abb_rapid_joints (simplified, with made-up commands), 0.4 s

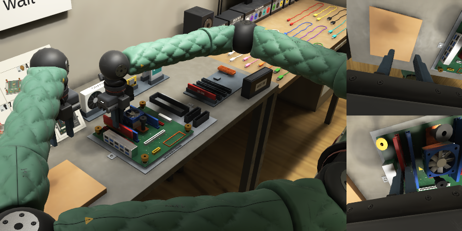R joints 87 18 -87 91 -93 92 76, 789 98 71, 0 0 -100, -6 -100 0, 5. L joints 105 57 -99 106 -81 91 -136, 758 337 175, 0 0 -100, -6 -100 1, 42. Torso joints 624. Camera 50 830 823, 48 -67 -57, -80 -60 3
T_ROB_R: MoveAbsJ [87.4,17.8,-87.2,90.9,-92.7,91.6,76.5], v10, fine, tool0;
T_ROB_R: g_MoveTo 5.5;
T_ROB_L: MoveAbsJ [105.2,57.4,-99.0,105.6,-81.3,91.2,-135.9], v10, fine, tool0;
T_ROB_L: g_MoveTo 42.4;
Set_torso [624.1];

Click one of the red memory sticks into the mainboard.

T_ROB_R: MoveAbsJ [87.1,17.8,-87.6,90.9,-93.3,91.2,76.6], v30, fine, tool0;
T_ROB_R: g_MoveTo 0.5;
